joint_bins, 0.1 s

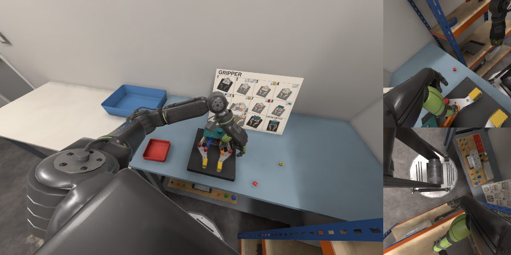R joints -63 8 -1 140 0 -80 -43, 1 -252 756, -43 -49 -76, 48 59 -65, 96, tips 15 -12 123, 21 106 124, 4 106 125, -13 107 122, -28 104 102. L joints 53 35 -54 105 86 -77 -25, 405 55 956, -12 -2 -99, -10 100 -1, 37, tips 15 -9 125, 15 -79 126, 6 -43 74, -10 -40 66, -22 -39 60. Torso joints 459. Base. Head 33 49. Camera 85 43 1425, 55 36 -76, 55 -84 0

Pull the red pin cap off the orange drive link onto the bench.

128 128 128 128 128 128 128 255 128 128 128 128 128 128 128 128 128 128 128 128 128 128 128 126 126 126 132 119 136 159 60 128 126 128 128 128 128 128 128 128 128 128 128 128 128 128 128 128 128 128 128 128
